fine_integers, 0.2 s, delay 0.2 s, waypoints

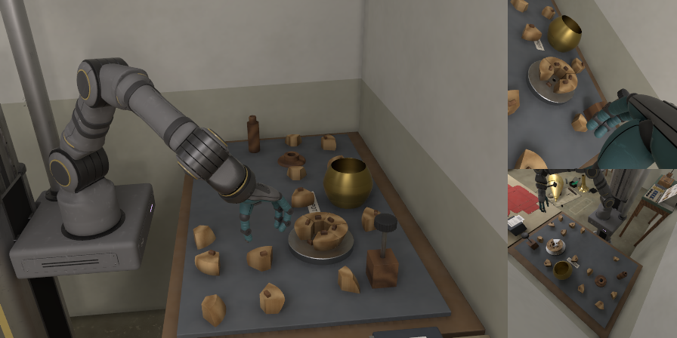R 457 -282 198, 0 0 -100, 88 47 0, 51, tips 13 8 104, 18 71 105, 3 71 105. Base. Camera 427 -1000 694, 2 89 -46, 100 -5 -5
45715,-28190,19837,16114,26954,74,5069,1252,754,10445,1757,7069,10549,304,7096,10514,0,0,0

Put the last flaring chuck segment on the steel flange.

46062,-28078,16157,16874,28222,-119,5041,1260,708,10442,1753,7035,10550,310,7036,10505,2,10,1
